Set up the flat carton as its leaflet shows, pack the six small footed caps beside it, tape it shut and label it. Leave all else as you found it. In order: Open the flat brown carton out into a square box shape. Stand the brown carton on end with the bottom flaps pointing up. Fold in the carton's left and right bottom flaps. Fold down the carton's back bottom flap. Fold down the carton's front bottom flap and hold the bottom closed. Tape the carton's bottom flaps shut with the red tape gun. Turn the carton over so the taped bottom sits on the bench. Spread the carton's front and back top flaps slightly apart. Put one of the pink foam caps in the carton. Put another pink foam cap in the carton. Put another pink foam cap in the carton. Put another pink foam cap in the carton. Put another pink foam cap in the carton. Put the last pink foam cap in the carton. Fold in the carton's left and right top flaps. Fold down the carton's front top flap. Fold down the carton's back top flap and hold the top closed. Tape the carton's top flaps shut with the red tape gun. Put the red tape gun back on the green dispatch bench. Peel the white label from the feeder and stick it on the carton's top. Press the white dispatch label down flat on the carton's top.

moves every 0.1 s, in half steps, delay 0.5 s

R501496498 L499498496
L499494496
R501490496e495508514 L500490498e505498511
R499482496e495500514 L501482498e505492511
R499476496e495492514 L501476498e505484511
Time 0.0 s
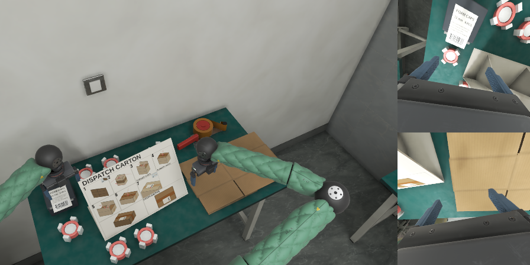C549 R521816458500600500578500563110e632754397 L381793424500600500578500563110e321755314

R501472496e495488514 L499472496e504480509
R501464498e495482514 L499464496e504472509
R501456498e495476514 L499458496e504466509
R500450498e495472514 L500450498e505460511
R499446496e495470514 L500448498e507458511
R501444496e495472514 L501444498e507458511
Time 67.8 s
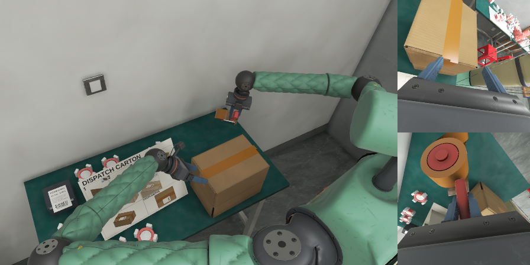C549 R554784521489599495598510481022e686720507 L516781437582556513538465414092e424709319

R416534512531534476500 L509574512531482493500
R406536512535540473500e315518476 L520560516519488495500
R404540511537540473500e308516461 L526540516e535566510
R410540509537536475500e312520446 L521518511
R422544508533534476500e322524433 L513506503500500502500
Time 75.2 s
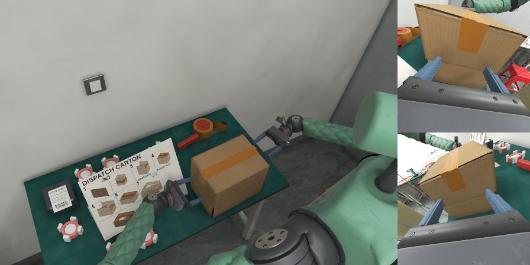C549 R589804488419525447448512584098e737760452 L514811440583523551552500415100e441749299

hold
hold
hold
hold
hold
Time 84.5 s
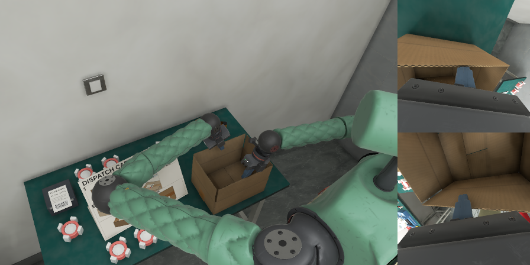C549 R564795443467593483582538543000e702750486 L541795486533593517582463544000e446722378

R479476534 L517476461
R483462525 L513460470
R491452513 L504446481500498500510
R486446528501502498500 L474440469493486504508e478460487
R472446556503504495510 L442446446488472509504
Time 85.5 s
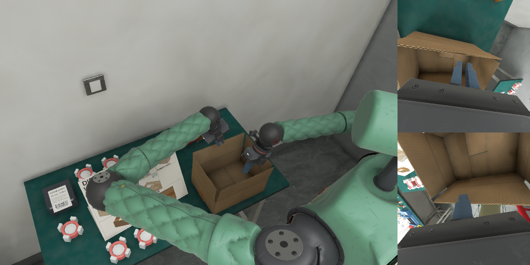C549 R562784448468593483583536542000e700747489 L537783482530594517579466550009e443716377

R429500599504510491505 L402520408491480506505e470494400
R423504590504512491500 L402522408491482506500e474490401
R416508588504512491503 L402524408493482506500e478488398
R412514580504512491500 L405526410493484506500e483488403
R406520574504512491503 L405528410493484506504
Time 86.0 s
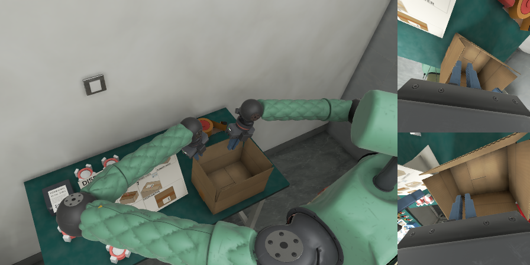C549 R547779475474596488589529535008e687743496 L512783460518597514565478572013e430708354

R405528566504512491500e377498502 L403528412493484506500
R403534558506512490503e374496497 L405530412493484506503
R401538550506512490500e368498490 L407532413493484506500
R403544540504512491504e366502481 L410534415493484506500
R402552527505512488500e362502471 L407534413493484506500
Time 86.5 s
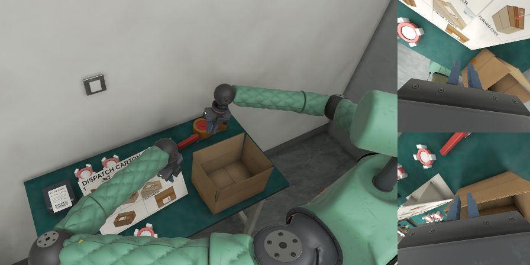C549 R525782499482598492594520526019e664742501 L486790436511599510554486583022e423705325

R404560512505512488503e362502463 L410532415493484506504
R407566497506512490500 L410536415493484506500
R416570491506512490500 L415540419493484506500
R436578489504510493500 L435552435495488505500e506504474
R459580491503506497500 L459562458497492505500e502514501
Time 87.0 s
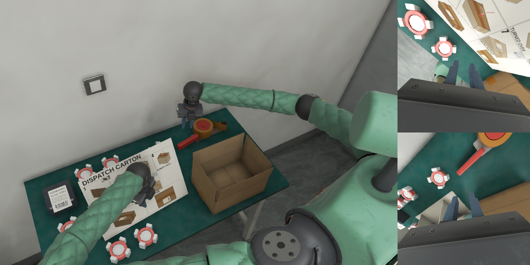C549 R498792513491599496598510516026e633741500 L460799413505600505541493591025e423702298

R485572497 L483560481e499520521
R500556498 L499550496
R506530499 L502528501
hold
hold
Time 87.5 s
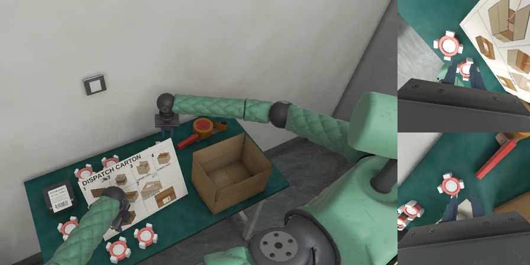C549 R477811513500600499600500506029e604743490 L438812394501600501529499596029e425699281

hold
hold
hold
R504498501 L505498503
R507496503 L505496505
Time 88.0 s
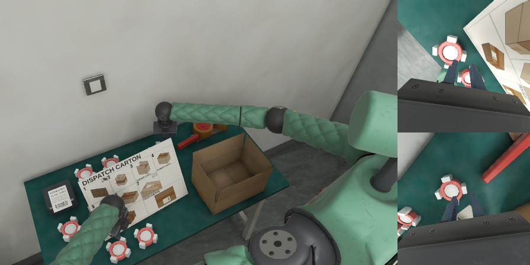C549 R475821512500600500600500506029e599747485 L437821392500600500528500596029e425703282

hold
hold
hold
L503516497
L503536497
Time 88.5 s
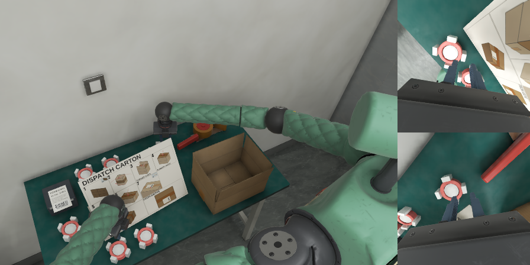C549 R476821512500600500600500506029e599747485 L437821393500600500528500596029e425703283

L504550499
L502552501
L504546499
L504534499500500500479
L503516497
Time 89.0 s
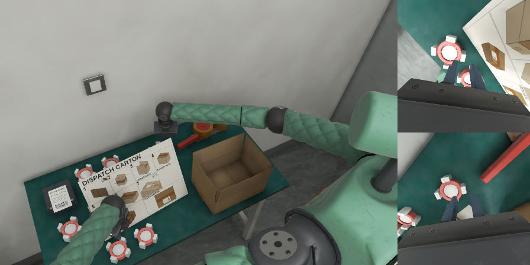C549 R476821512500600500600500506029e600747485 L437824393500600500528500596029e425703283

hold
hold
hold
hold
L502496500500500500496
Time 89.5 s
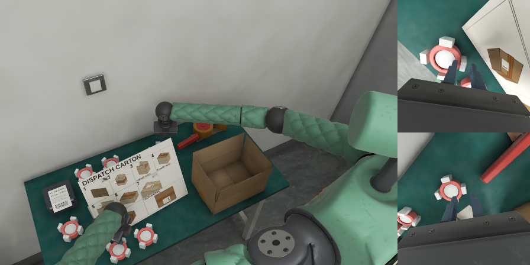C549 R476821512500600500600500506029e600747485 L437836393500600500528500596027e426709288

hold
L502492500
L502474500
L504452501e495480503
L516430508500506500500
L536416522500514500500
L561418541500526500500
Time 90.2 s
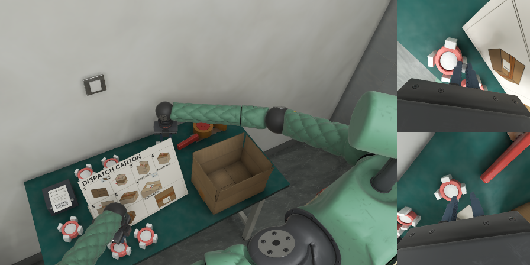C549 R476821512500600500600500506029e600747485 L437836393500600500528500596010e426710288

L581424555500536500500
L595428564500542500500e488496573
L596430566500544500500
L598430567500544500500
L600434565498544500500
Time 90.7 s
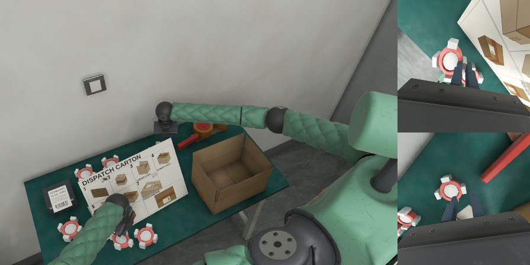C549 R476821512500600500600500506029e600747485 L442821396500600500535500594009e425704286

L600436565500544500500e497500601
L602438566500546500500e499494609
L600442567500544500500e504496612
L603444570500544500500e509498617
L605446572500546500500e515496624
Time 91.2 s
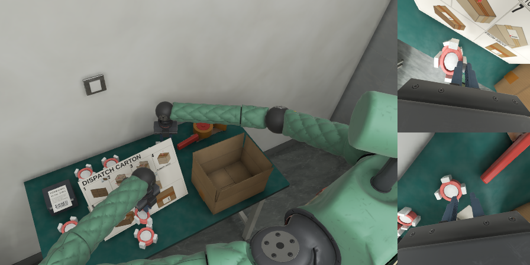C549 R476821513500600500600500506029e600747485 L466803413500600500567500574008e422702301

L605450570500548500500e522492626
L607454571500548500500e529494629
L607454571500546500500e534492627
L607460569500546500500e543492628
L607460571500548500500e548492624
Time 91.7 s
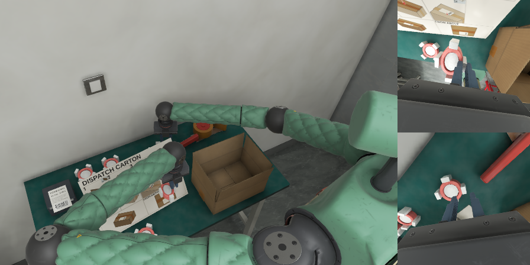C549 R476821512500600500600500506029e600747485 L492788431500600500591500540008e423701327

L607466571500548500500e556494622
L600474565500544498500e554496606
L568498543502530500500
L531520519502512500500
L507520503
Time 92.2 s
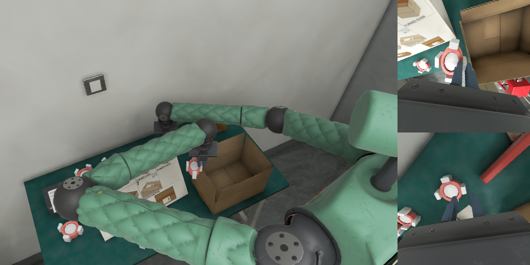C549 R476821512500600500600500506029e600747485 L519777450500600500600500498008e430698360

L500506498500500500500
hold
hold
hold
hold
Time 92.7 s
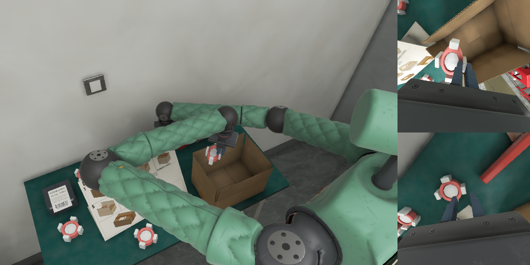C549 R476821513500600500600500506029e600747485 L537776462500600500596500471008e442697382

L503498497
hold
hold
hold
R501496498 L504520499
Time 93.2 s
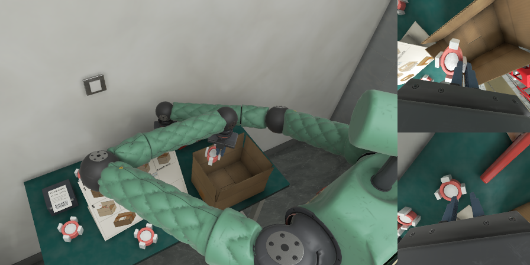C549 R476821512500600500600500506029e600747485 L537776462500600500596500471008e442698383

L504546499
R501498498 L504576499
R501500498 L502598500e515558503
R501516498 L503610497e517558504
R503534497 L502608500e519560504
R503548497 L502606500e521562501
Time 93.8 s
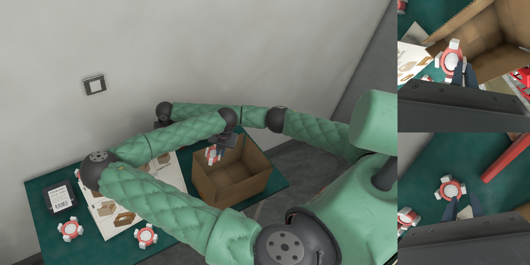C549 R476821512500600500600500506029e600747485 L537778461500600500596500471008e442699383

R503552497500500500500 L501600498e520560499
R503546497 L503588497e521554501
R501534498500500500479 L504572499e519544504
R502516500 L504560499e517536504
L502550500
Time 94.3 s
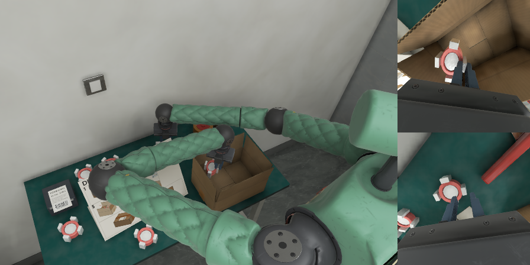C549 R476825512500600500600500506029e599748484 L537804462500600500596500471008e446713383

L501542498
L502532500502500500513
R501496498500500500496 L502520500
R501494498 L502506500
R501476498
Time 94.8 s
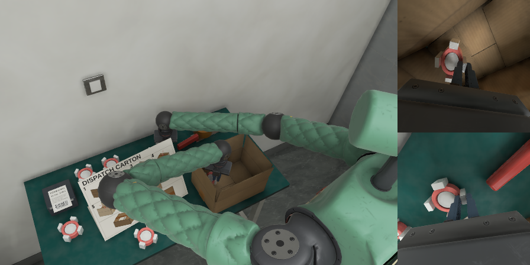C549 R476836512500600500600500506012e596751480 L537826461500600500596500471008e450725383

R504450499500500500497 L502490500
R510422498e502474518 L502474500
R515402492500504500500e512468526 L502452500
R526382488500508500500e524468533 L502416500
R537380481500510500500e533474533 L503386497
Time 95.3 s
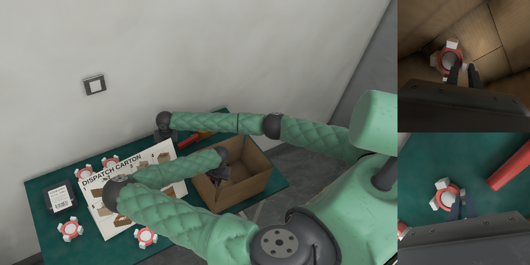C549 R476836512500600500600500506010e596751480 L537834461500600500596500471021e452729382

R550384476500512500500e542478531 L503368497e477432507
R561390469498512500500e550482529 L503360497e479426507
R576402464498512500500e560490529 L500362498498500500500e480430503
R587414459500512498500e565496524 L492374492498496500500e480440492
R596426453500512498500e573500520 L469406474498480500500e469456466
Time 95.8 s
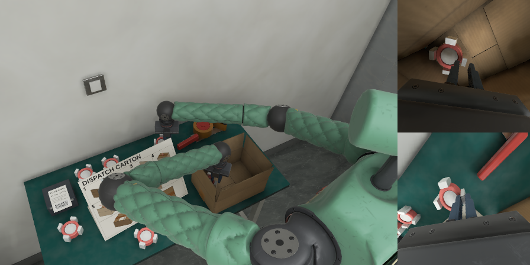C549 R479815510500600500600500503009e604746488 L537824462500600501596500471021e449724382

R603432449498512499500e580502518 L442438456500462500503e458474436
R606448446498512499500e583506513 L419478437500448500500e451496407
R608456444500512498500e584508509 L404500426500440500504e449506389
R613462440500512498500e589494512 L395516420498434500500e452512378
R616470442498512499500e593472521 L397522422498434499500e460514376
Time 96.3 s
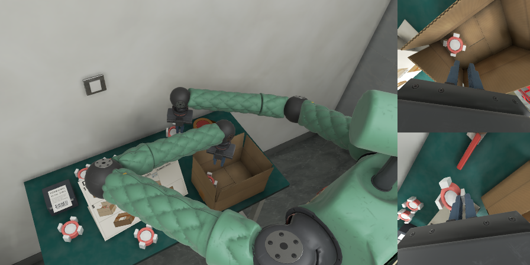C549 R495789502500600501600500493008e622742497 L536790461500600500596500472021e443705382

R618476443498512499500e598474514 L398526424500434500500e467512378
R618484443498512499500e593492501 L402532427500438500500e474512383
R616492444498512499500e593502492 L403538429500438500503e481512387
R609500447500510498500e588502489 L403542429500438500500e489512392
R572516464500506500500 L407546430500440502500e495512400
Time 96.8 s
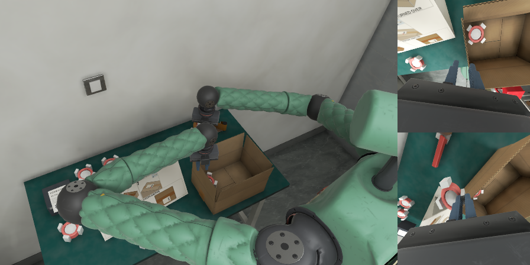C549 R523775489500600501598501482008e647742501 L515784445500600500598500518025e430702356

R535528483 L405552430498440500500e498510406
R509524496498502499500 L408558432498442500500e502512415
R502510500 L415562436500446500500e505510427
L435570452500458502500
L462572470500474502500
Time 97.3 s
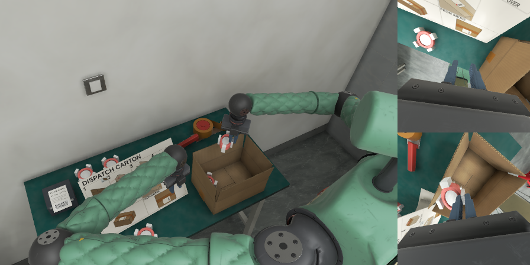C549 R553772474500600501596500472008e674738502 L488793426501600500572499570028e423704323

L486564485
L499552494500496500500
L504526501
hold
L502496500
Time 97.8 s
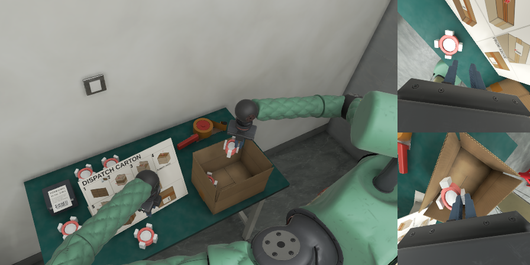C549 R557776472500600500595500470008e679739500 L465810410500600500530500596028e423707300

hold
hold
hold
hold
L502496501
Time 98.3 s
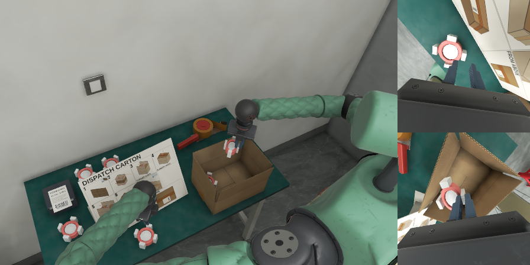C549 R557776472500600500596500470008e679739500 L463821408500600500524500597028e425712300

hold
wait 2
R502518500
R502544500500502500500 L504500499
R502578500 L504516499
R502598500 L502534501e502516524
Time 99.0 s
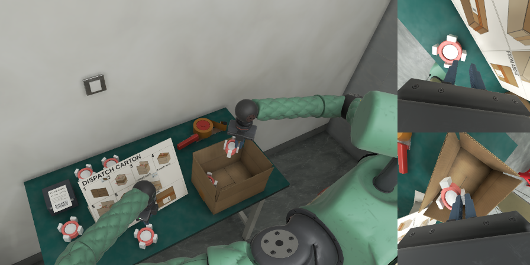C549 R557776472500600500596500470008e679739500 L463821408500600500524500597028e425712300

R504612499 L502548501e503522530
R502610501 L502554501e505526530
R504610499 L504548499
R502600500e497532480 L501534498500500502480
R503586497e494526483 L504516499
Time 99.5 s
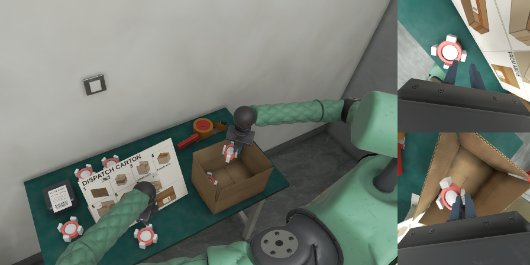C549 R557788472500600500595499470008e679743498 L463824408500600500524500597028e425712300

R502572500
R502558500 L502496500
R504550499
R504544499
R502534500502500501513 L502494500500500500496
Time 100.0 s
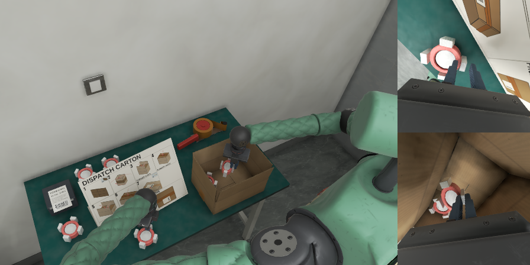C549 R557817472501600499595499470008e681753492 L463836408500600500524500597024e426717304

R502520500 L502474500
R502508500500500500500 L504450501
R502496500 L516426508500500500497
R502490500 L533412517
R504474499 L559408531500502500500e492480537
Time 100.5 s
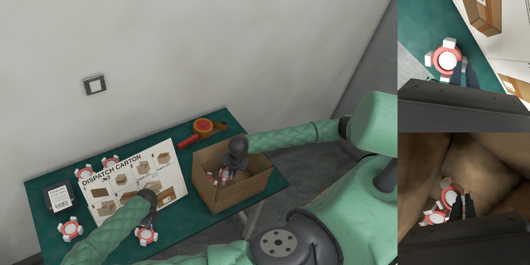C549 R557832472500600500595500470008e681758488 L463836408500600500524500597011e426718305

R502452500e494482516 L580410545e493486559
R502414501e493470524 L591414552e497494575
R502380501e494460528 L595416553500502500500e501498584
R502362500e493458530 L595418553e503500592
R501356498e489456531 L599422553500502500500e507500599
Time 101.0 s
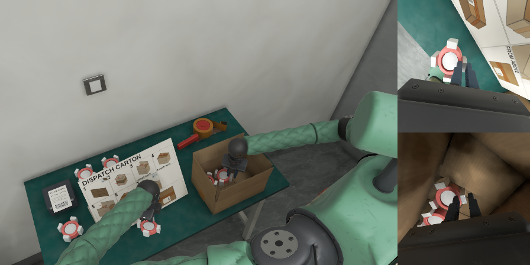C549 R557833472500600500595500470021e681759487 L468820410500600500524500597009e425713303

R506360499500498500500e491456531 L602424556e513502608
R516370500499494502497e505452528 L602428558500502498500e519500613
R545406508498486509500 L602436558e523500616
R578442516498476517500 L603438560500502500500e531500620
R602472521497470521496 L604444557e536502619
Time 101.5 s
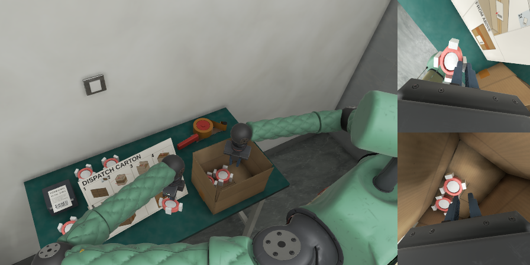C549 R557806472500600500595500470021e681751493 L491798424500600500526500597008e424710320

R612486523498466525492 L604448556500504500500e542500617
R614496520498464525500 L599456555e545502611
R610496521498464525500 L593464552e550504605
R605494518497464523500 L569482539
R607492520498464525500 L536508520
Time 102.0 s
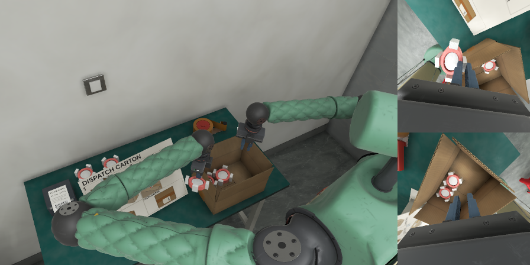C549 R568781475492600499598508482014e693738497 L517781440500600500528500596008e429710348

R607492518498464525490 L511522504
R609492517498464525500 L500514498
R607492518497466523500
R586494515498472519500
R556496511499480513500
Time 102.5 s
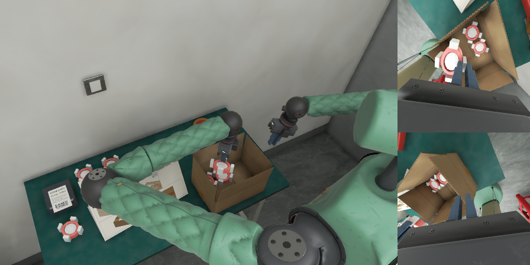C549 R598780481471595490594530514010e735714485 L541773453500600500529500596008e440710375

R526498504499490506500 L500500498
hold
R499498496
hold
hold
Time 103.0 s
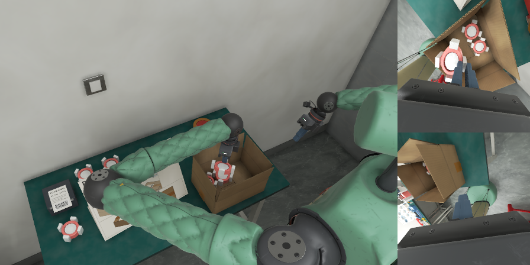C549 R624778486456587478579549538000e759683467 L541776453500600500529500596008e441712376

hold
R499496494
R498498490 L499498494
R496498493 L496498493
hold
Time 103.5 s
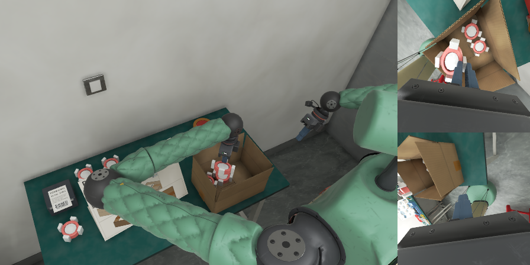C549 R626779487455586477577550540000e761680465 L541776454500600500529500596008e441712376

hold
hold
L499518496500502500500
L497544495
L497578495e512538499
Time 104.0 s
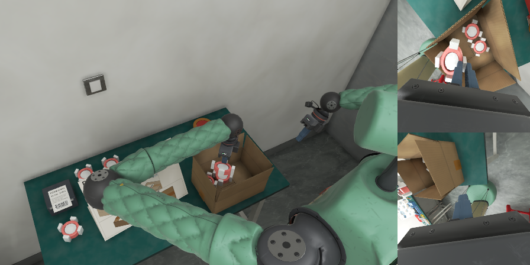C549 R625779486455586477577550540000e761680465 L541776453500600500529500596008e441712376

L499596496e516546500
L499608496e520554499
L499612496e522558499
L499610496e525556500
L501600498e525552500
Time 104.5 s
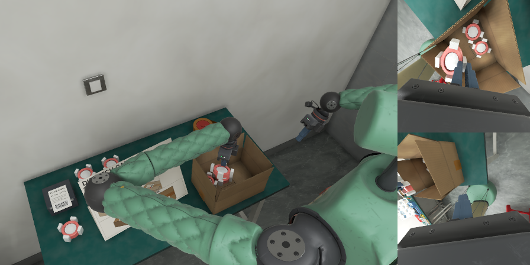C549 R625779486455586477577550540000e761680465 L540783453500600500530500595008e442715375

L501586498e523544501
L501574498e521540503
L499558496e517532502
L498548499e515526503
L500542498e515522505
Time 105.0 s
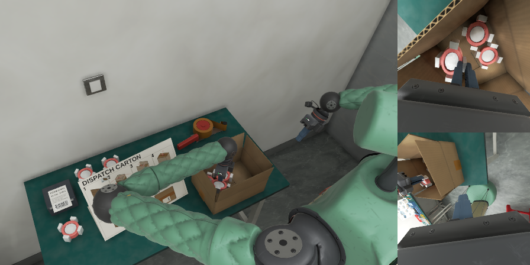C549 R625779486455587477577550540000e761680465 L540812453500600499530501595008e446728373

L500536498500500500513
L499520496
hold
hold
L500490498
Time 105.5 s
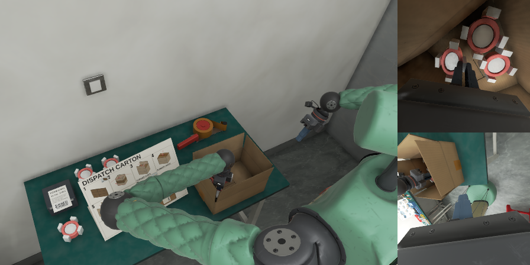C549 R625779486455587477577550540000e761680465 L540830453500600500530500595008e450737372

L500472498
L500450498
L501414498e484460512
L500380498e479444515
L500360498e477436514
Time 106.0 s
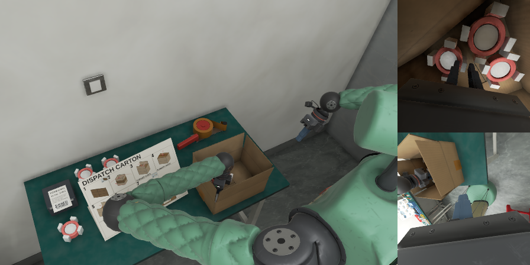C549 R625779486455587477577550540000e761680465 L540834453500600499530500595021e451740372

L499358496e479436513
L495362495500498500500e480434513
L486370491500496500500e478436503
L454400480500490500500e469448472
L422434467500482500500e457458438
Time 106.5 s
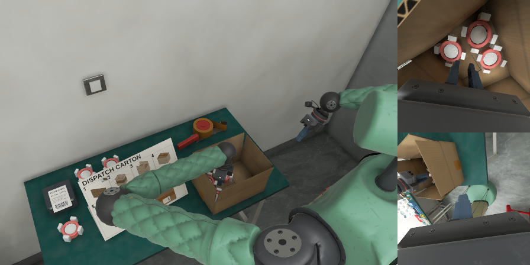C549 R625779486455586477577550540000e761680465 L540813453500600500530500595021e447732373

L395466455500476500500
L379478451500474500500
L377486449500474500500
L375486450500472500503e464474393
L375486452498470500500e469472394
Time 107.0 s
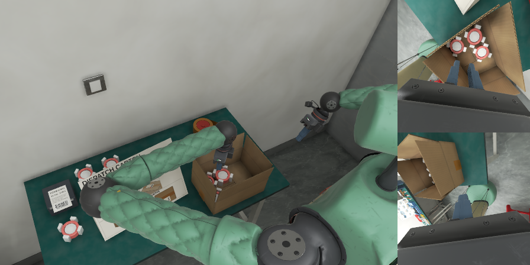C549 R625779486455586477577550540000e761680465 L534782450500600500525500597021e439715371

L375488452498470500500e475474397
R501498498 L378492453500470500500e483478401
L376496453500470502500e488482406
L374498454500468502500e491480412
L376500453500468500500
